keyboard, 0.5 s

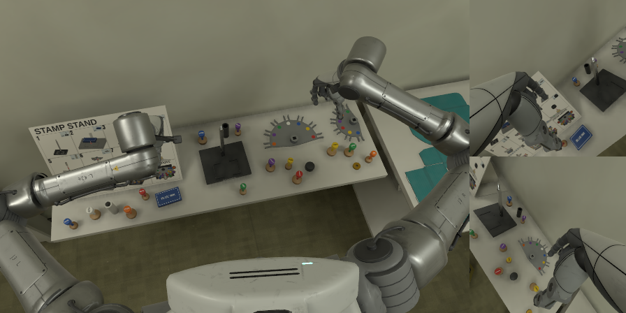R 271 821 565, 19 94 -29, -52 34 78, 55, tips 11 1 134, 16 97 136, 7 47 81, -11 43 72. L -210 836 442, -1 99 -15, 10 -15 -98, 56, tips 10 -1 134, 16 -99 136, 7 -47 81, -11 -44 72. Base. Camera 1144, 0 90 44, 100 0 0

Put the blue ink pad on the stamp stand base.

R> x19 thumb 2 9 0 index 0 -9 0 L> a53 r11 s9 k10 e10 l1 x23 thumb 2 -13 0 index 0 11 0
